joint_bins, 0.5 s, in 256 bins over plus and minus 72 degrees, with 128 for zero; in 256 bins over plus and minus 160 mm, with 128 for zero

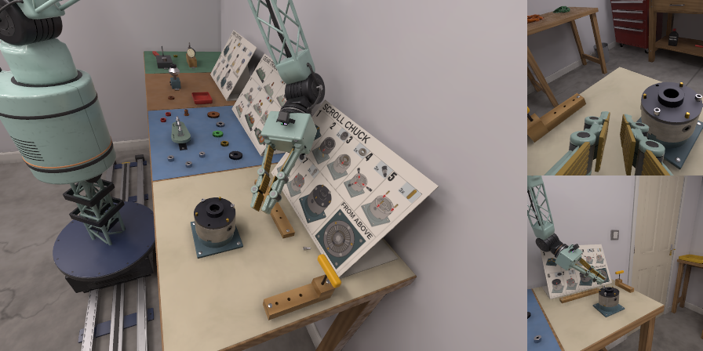R joints 86 59 89 -63 66 -18, -194 -836 975, -82 8 -57, 26 94 -24, 19. Torso joints 220. Base. Camera -640 -920 1419, 77 15 -62, 27 -96 9

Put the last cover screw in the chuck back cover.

137 127 112 160 119 114 31 128 128 128 128
